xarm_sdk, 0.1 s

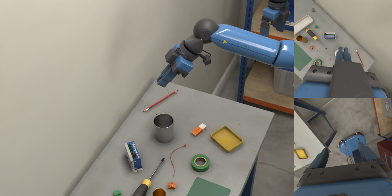R 488 -16 215, 1 0 -100, -32 -95 -1, 94. L 720 427 263, 51 36 -78, 58 -82 0, 5. Camera 218 1340 1191, 38 -61 -69, -88 -47 -7
right.set_servo_cartesian([487.9, -16.5, 215.2, -179.7, -0.3, -18.4])
right.set_gripper_position(850)
left.set_servo_cartesian([720.5, 427.4, 262.8, -179.8, -38.6, 35.0])
left.set_gripper_position(46)

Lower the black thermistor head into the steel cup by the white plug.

right.set_servo_cartesian([487.8, -16.7, 215.2, -179.7, -0.3, -18.4])
left.set_servo_cartesian([725.2, 436.1, 263.3, -179.8, -38.9, 35.1])
left.set_gripper_position(45)
